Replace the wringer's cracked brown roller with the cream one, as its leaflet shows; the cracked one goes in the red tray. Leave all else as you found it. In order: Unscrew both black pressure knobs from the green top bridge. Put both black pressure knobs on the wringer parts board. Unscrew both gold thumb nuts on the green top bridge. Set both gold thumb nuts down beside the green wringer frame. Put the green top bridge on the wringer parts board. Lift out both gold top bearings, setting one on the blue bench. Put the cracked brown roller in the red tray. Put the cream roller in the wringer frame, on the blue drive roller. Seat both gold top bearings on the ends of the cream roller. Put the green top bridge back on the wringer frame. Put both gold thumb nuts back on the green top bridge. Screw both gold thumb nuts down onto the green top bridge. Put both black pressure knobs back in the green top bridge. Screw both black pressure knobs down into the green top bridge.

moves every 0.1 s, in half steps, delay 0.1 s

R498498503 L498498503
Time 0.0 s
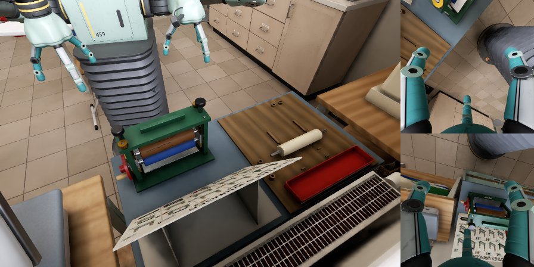C549 R410576375500600499599500517142t500418647i571541647m429541647e341532384 L490580415500600500401500483142t500582647i571459647m429459647e542547453

R498492503 L498492503
R498478503e503482500 L497478500e500482497
R497460500e503464500 L497458500e498462496
R497444500e503448500 L497442500e498448496
R496438502e503444500 L498438503e498444496
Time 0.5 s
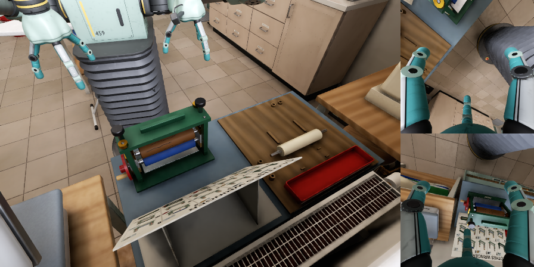C549 R410572375500600500599500517142t500418647i571541647m429541647e341527385 L490575415500600500401500483142t500582647i571459647m429459647e542542453

R498442503e501446498 L498442503e500446497
R498456503e502456497 L498456503e500454497
R499476502 L496474502
hold
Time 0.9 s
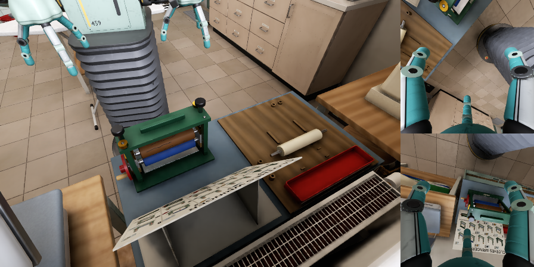C549 R410563375500600500599500517142t500418647i571541647m429541647e341518384 L490567415500600500401500483142t500582647i571459647m429459647e542534453

hold
hold
hold
L498496503
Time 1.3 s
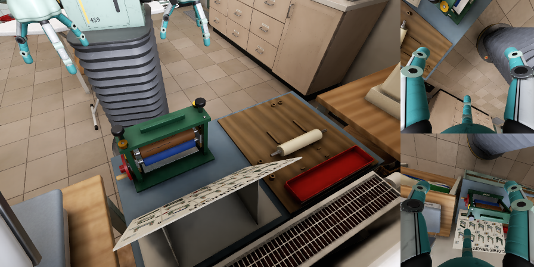C549 R410563375500600500599500517142t500418647i571541647m429541647e341518384 L490566415500600500401500483142t500582647i571459647m429459647e542534453

B501503503
B505511510
B510522520
B514534531
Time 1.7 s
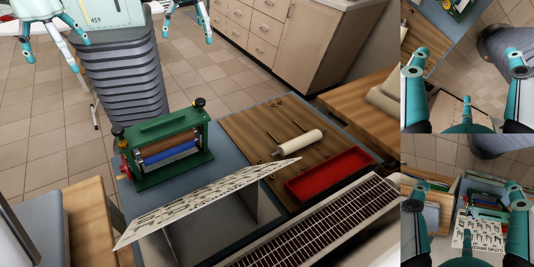C549 R416562375501600499598499520142t500418647i571541647m429541647e349518381 L495565417501600500402501481142t500582647i571459647m429459647e548534456

B518544540
B521551546
B522557551
B523560554
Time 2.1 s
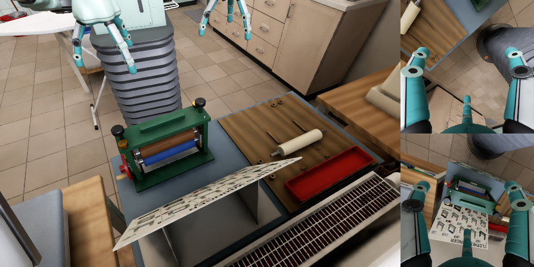C549 R455563372500600500595500532142t500418647i571541647m429541647e387518371 L528566425500600500405500468142t500582647i571459647m429459647e573534472

B524561555
B523559555
B522556551
B520550545
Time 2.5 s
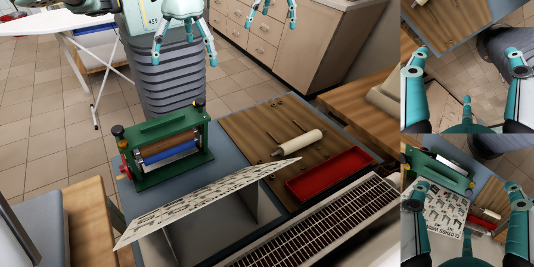C549 R500563378500600500588501547142t500418647i571541647m429541647e432518365 L564566441499600500412500453142t500582647i571459647m429459647e600534494

R492496501 B517542538
B513532530
B509521520
B504510509
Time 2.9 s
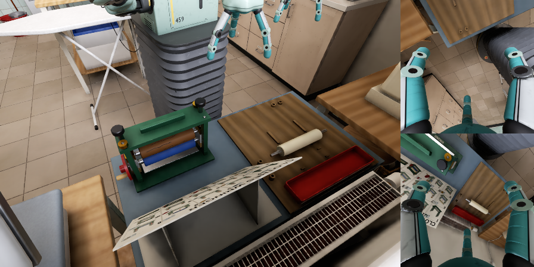C549 R526562384499600499583501555142t500418647i571541647m429541647e458518364 L583566453499600500417499445142t500582647i571459647m429459647e614533508

hold
hold
hold
hold
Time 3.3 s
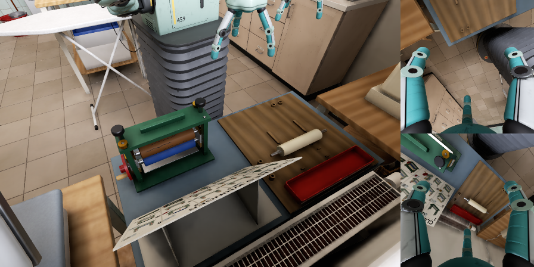C549 R524562384500600500583500555142t500418647i571541647m429541647e459518365 L582566453500600500417500445142t500582647i571459647m429459647e615534509

hold
hold
hold
hold
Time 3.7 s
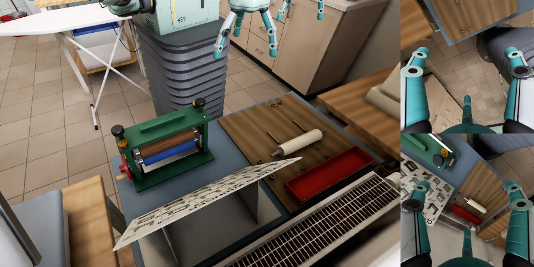C549 R526563384500600499583501555142t500418647i571541647m429541647e460518365 L583566454499600500417500445142t500582647i571459647m429459647e615534510

R478504493500508500500t500502500i498499500m502499500 L477502484500512500500t500497500i498501500m502501500
R459510484500516500500t500511500i491495500m509495500 L460508464500524500500t500489500i490506500m510506500
R435520470500526500500t500512500i490494500m510494500 L432516437500542500500t500488500i490506500m510506500
R415526459500534500500t500510499i491495499m509495499 L411520416500556500500t500490500i491505500m509505500
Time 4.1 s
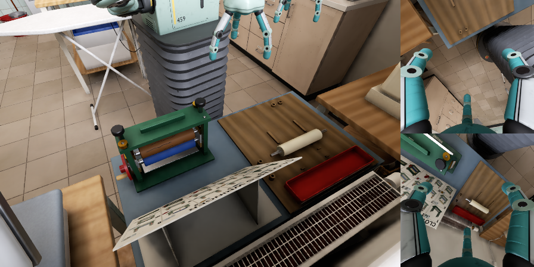C549 R521564382500600499587501549129t500428647i563536647m437536647e454520363 L578568449500600500411500455128t500572647i562464647m438464647e615534502

R398530451500542500500t500507499i491495499m509495499 L392526401500568500500t500493500i491505500m509505500
R388532448500546500500t500505500i490494500m510494500 L383528393500572500500t500495500i490506500m510506500
R382534446500548500500t500505500i489494500m511494500 L381530392500574500500t500495500i491505500m509505500e450508337
R381536448500550500500t500506500i489494500m511494500 L381530392497574500500t500494500i490505500m509505500e436506344
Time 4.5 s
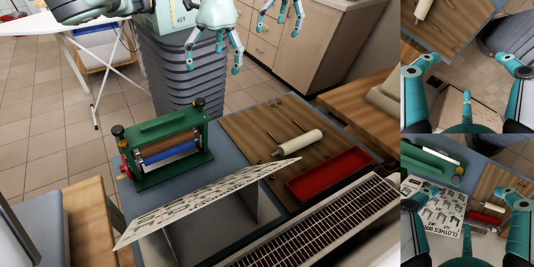C549 R503570373500600500597500525106t500436647i551530647m449530647e436526358 L560573431500600501400500494106t500564647i552470647m448470647e609533475

R381536448500550500500t500508500i490494500m510494500 L381530392497576500500t500493500i490506500m510506500e427510352
R382536446500550500500t500508500i490494500m510494500 L381530392497576500500t500492500i490506500m510506500
R382536446500550500500t500509500i495497500m505497500 L383530393499576502500t500492500i490506500m510506500
R381536445500550500500t500509500i496497500m504497500 L384530392499574502500t500492500i496502500m504502500
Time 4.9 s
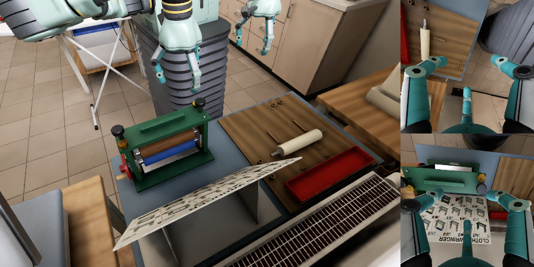C549 R483576363501600500600499496082t500446646i540523647m460523647e414533359 L540578412500600501408500538082t500555647i540477647m460477647e595534451

R382536446502550501500t500509500i496498500m504498500 L384530392499574502500t500492500i496502500m504502500
R382536446502550501500i499500500m501500500 L384530392497576500500t500491500e386502399
R385534449500550500500t500509499i487492497m513493497 L386528393497576500500t500497500i493504499m506504499e380506407
R388534448499550502500t500503500i499499500m501499500 L387528394497574500500t500485497i479513494m522513494
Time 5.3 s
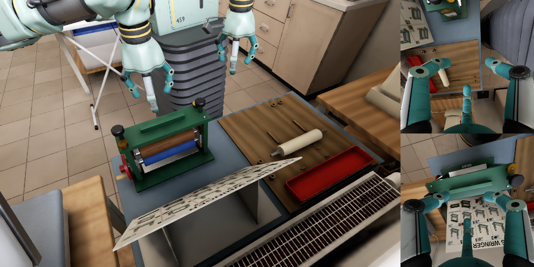C549 R463583354501600501594499466068t500456646i535520646m465521646e394539365 L519584393500600501433499574069t500545647i536479647m464479647e576533433

R394532453499546502500t500509499i490494498m510494498 L392528398497572500500t500495499i495503499m505503499
R406528458499542502500t500500501i504503501m496502501 L401526405497566500500t500499500i506496501m494497501
R425522467500534500500m496502501 L421520423497554500500
R443514476499524502500 L443512443497540500500
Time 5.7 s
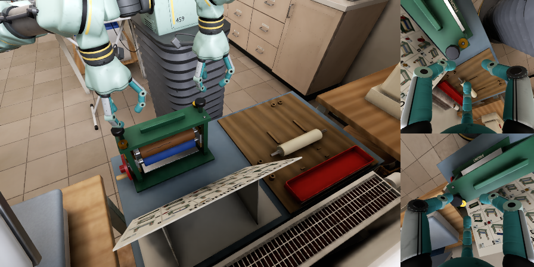C549 R446589346501600500583499444062t500459647i533519646m467519646e382544372 L502589376501600501467499594062t500541646i533481646m467481646e555533422

R467506487499514502500t500499500 L469506468497524500500m497498500
hold
Ri501500500 L498498499i501500500
hold
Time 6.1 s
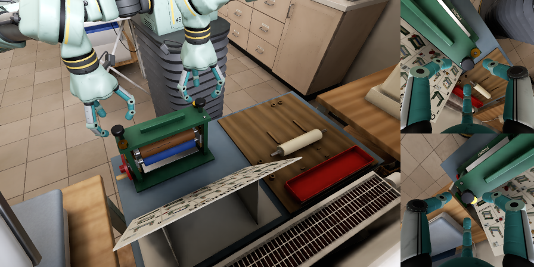C549 R442590343500600500579500439067t500458647i535521646m464520647e379544374 L498590372501600500477500597067t500541646i535479647m464479646e549533420

R500498503500500500500
hold
hold
hold
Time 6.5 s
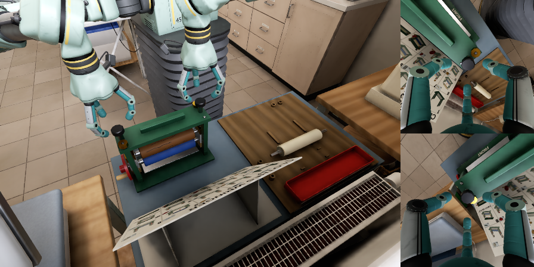C549 R442590343500600500579500439067t500458647i536520646m464520647e379544374 L497590372500600500477500597067t500541646i536479646m464479646e549533420

R502494507 L502496507
L502494507
hold
hold
R500496503
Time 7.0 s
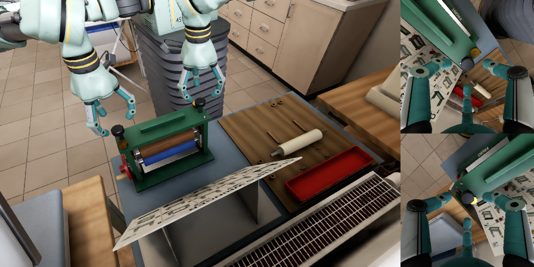C549 R442590344500600500579500439067t500458647i536520646m464520647e379544374 L498589372500600500477500597067t500541646i536479646m464479646e550533420

hold
hold
R503512502t500505500i496498500m504498500 L502514504502500501500t500495500i496502500m506503500
R503528502 L503532502m508505500
R502540501t500505500i496498500m504498500 L503546502t500495500i496502500m504502500
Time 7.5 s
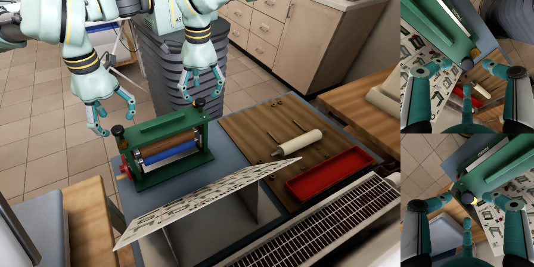C549 R442592344500600500579500439061t500462647i533519646m467519647e379545374 L498592372500600500477500597060t500538646i534481647m468482646e550534420

R502542501t500505500i496498500m504497500 L502546501t500495500i496503500m504502500e498540493
R500534503t500505500i496498500m504497500 L500538503t500496500i496503500e498534496
R500526503t500501500i499499500m501500500 L501526506t500499500i499501500m501500500e496526495
Rt500509497i489494497m511494496 L501514506t500491498i489506497m511507497e497514498
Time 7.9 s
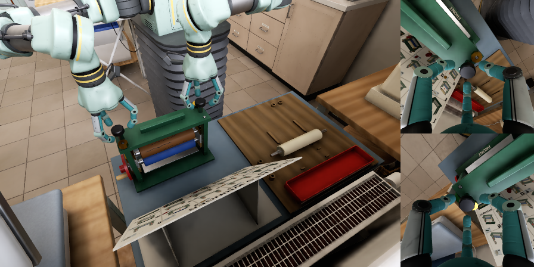C549 R442599344500600500579500439052t500467647i529517646m471517647e379548374 L498599372500600501477499597051t500533646i530483647m471483646e550540419

R500504503t500501500i498499500m502499500 Lt500499500i498501500m501501500e495508496
Rt500507498i492495498m509495498 Lt500492498i490506497m510506497
Rt500497502i503502502m496502502 Lt500503501i503498501m496497501
Rt500497501
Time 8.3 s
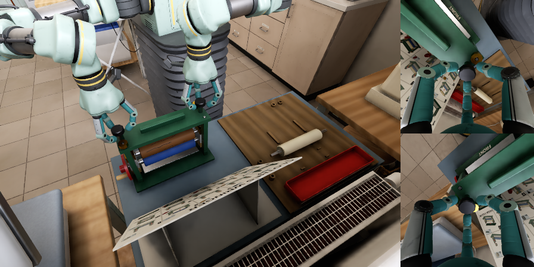C549 R442600344500600500579500439039t500472646i523514645m477513645e379548374 L498600372500600500477500597036t500527645i522487645m478487645e550541419

hold
Rt500508500i493496500m507496500 Lt500492500i494504501m507504501
Rt500502499i497498499m503499499 Lt500488500i491505500
Rt500508498i490494497m510495497 Li491505500m509506500
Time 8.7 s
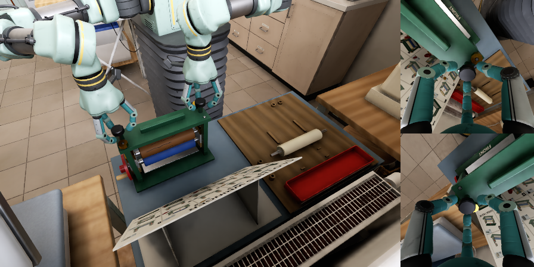C549 R442600344500600500579500439037t500473647i523513647m477513646e379548374 L498600372500600501477499597033t500524647i522488647m479487647e550541419

Rt500505500i496497500m504498500 Lt500497499i495503498m505503498
Rt500503501m502498501 Lt500492496i489507494m511507494
Rt500499500i499499500m499500500 Lt500486492i482511489m518511489
Rt500506497i491495495m508495496 Lt500485492i481511489
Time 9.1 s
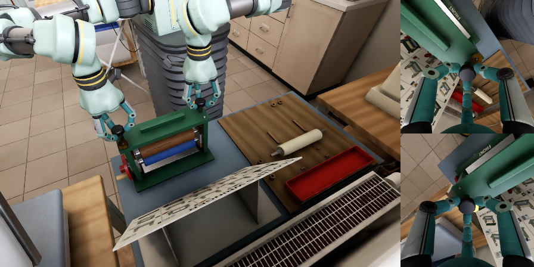C549 R442599344500600500579500439032t500475647i520512647m480512646e379548374 L498600372500600501477499597028t500522646i520489646m481489646e550541419

Rt500512494i484491491m515491492 Lt500486493i482510490
Rt500510496i487493494m511493495 Lt500491496i488506494m511506494
Rm510494495
R500496503500474500500i488493494 L500496503500474500500
R500496503500426500500 L500496503500426500500i488507494
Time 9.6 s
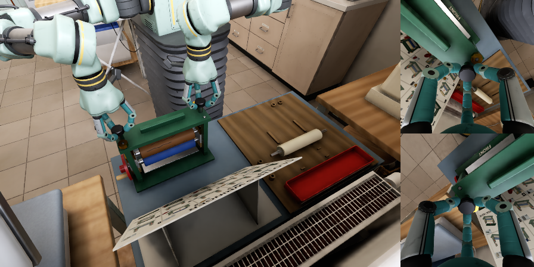C549 R442600344500600500579500439029t500476645i519511646m482510645e379548374 L498600372500600501477499597029t500522646i520489646m481489646e550541419

R500496503498382499500i488492494 L500496503500382500500e495522496
R500496503498358499500t500511496i488489493m514496494 L500496503500358500500t500489495i484505493m511510494
R500496503498350499500t500512495i489484492m518498493 L500496503498350499500t500487495i480503492m511514493e494532495
R502494504498348499500t500513494i489478490m520501492e504488498 L502494504498348499500t500486494i479500492m510519492
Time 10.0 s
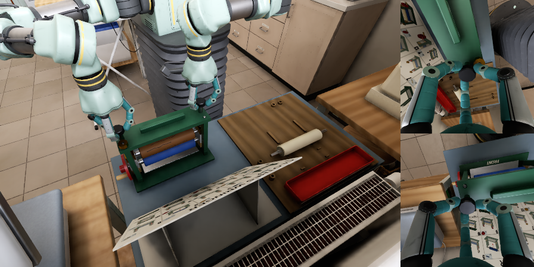C549 R442600343501600500600499499028t500477645i514518645m480504644e379547374 L498600372500600501423499563028t500522645i521496645m485483645e550545419

R501494506500346500500i492475490m519504493 L502494504498346499500i478499492m510521492
R499494507498346499500i494472491m518506494 L502494504500346500500m511519491e492534497
R498494506498346499500i493472490m518506494 L501496506500346500500t500485493i482501492m514518490
R495494506498346499500 L499496507500346500500
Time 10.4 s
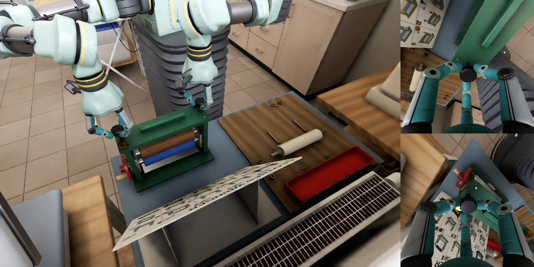C549 R443600343501600500563499578027t500478645i518517646m484506644e379545374 L498600372500600500402500479028t500523646i517492645m480488646e550550419

R494496505497348500500 L498496509501348498500e485536496
R492496504497348500500e503486500 L497496508501348498500e486540499
R492496501498350499500i488474489m514502495 L496496505500350500500i485503493
R491496498498354499500 L496496505500354500500e491520498
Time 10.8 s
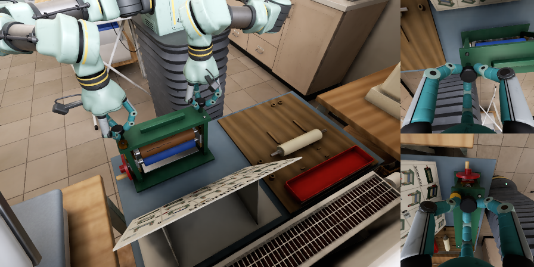C549 R443600344500600501479499598027t500478645i519516646m485508644e379543375 L499600372500600501455500411028t500522646i516491645m479488646e549556418

R492496497498358499500 L495496504500358500500
R495496494497362498500t500513494m513503495 L496496502501362498500e496498499
R496496492497362498500 L494496501501362498500
R497496490497362498500 L496496499501362498500e496494499
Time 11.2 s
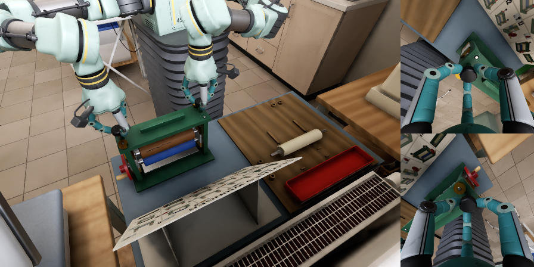C549 R442599345500600501413499550027t500477645i519516646m486509644e378542375 L498600373500600501536501407028t500522646i516490645m479488646e548558418

R499496492497362498500 L496496499498362499500m517518489
R502496491497362498500 L498496499498362499500e498494499
R503496490497362498500 L498496499498362499500e500494500
R505496491497360498500m512503496 L500496497500362500500
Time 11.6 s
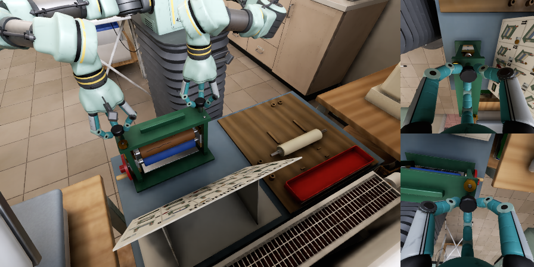C549 R441599345500600501404500472027t500477645i519516646m486509644e378541375 L498600373500600501593500462028t500522646i517491645m479488646e548558418

R506496492498360496500 L500496497500364500500e496498499
R509496495500360497500e504486498 L502496497500362500500e494500498
R511496496500360497500e506482499 L502496497498362499500e496490499
R511496499498378499500e504488498 L504496498498378499500
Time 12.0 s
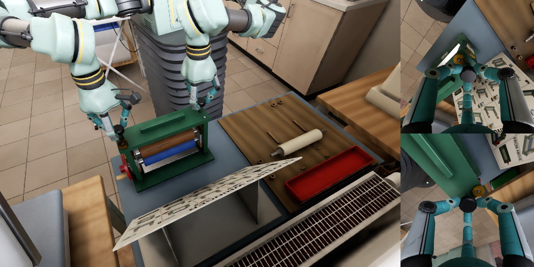C549 R441599344500600501454500411027t500477645i519516646m486510644e378539375 L497600373500600501591500541028t500522646i517491645m479488646e548558418

R510496500498418499500m511504496e504494498 L506496499498420499500i486503493m517518488
L506496499
Li486502494m516518489
Rm505497498 L507496501499498502500
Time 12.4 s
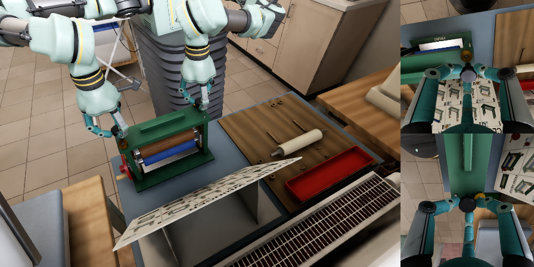C549 R441599343500600500498500400027t500476646i517515645m490515644e379539375 L497600372500600501564499577028t500523646i517491645m480488646e548559418

Ri489476489m503495498
Rm502494498
Rt500514495i487483491m502495499 Lt500487494i489503495m514515491
R509496507500504500500t500506498i495493497m501498499 L507496501498504499500t500494498i495501498m506507497
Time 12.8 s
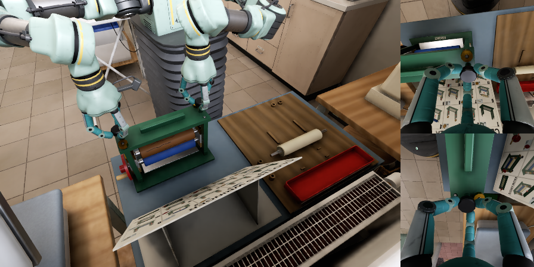C549 R441599343500600500499500400027t500475646i516514645m489514644e379538375 L497600372499600501564500577028t500522646i517491645m479488646e548559419

R509496507500508500500t500499500i501500500m501501500 L507496501498508499500t500501500i501500500m499500500e497484498
R508496506500518500500t500498500i504500501m500502500 L507496501498518499500t500502500i501499500m498500500e500476497
R506496505500528500500t500497500i505500501m499502500 L507496501500528500500t500503500i502499500m497499500
R504498505500562500500t500496500i505501500m500501499 L503498502500562500500t500504500i502499499m496498500e500466497
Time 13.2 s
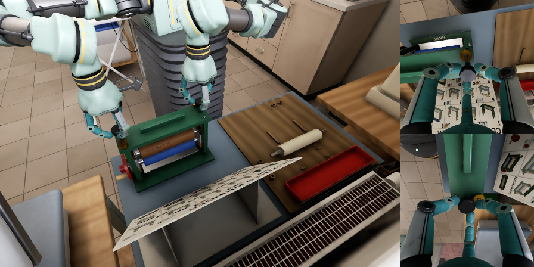C549 R442599343500600500493500400033t500474646i517516645m485517645e379539375 L498600372500600500568500573033t500524646i521489646m478488646e549556419

R499498504500602500500t500499500 L500498503500602500500t500504500i504497499
R499498504500630500500 L500498503500632500500t500504500i505497500
R498498506500644500500 L499498504500644500500
R499496504500646500500m500498499 L500496503500646500500i502499501m499499500
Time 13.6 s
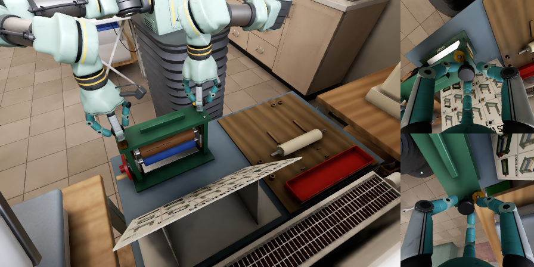C549 R442599343500600500440500420037t500472646i521517645m485519644e379540375 L498600372500600501597500524042t500529646i525485646m475486646e550550419

R500496503500648500500m500497499 L500496503500646500500t500501501
R500496503500648500500 L500496503499646502500
R500498503500648500500 L500498503499646502500
R500496503500646500500 L501498506500648500500e496476502
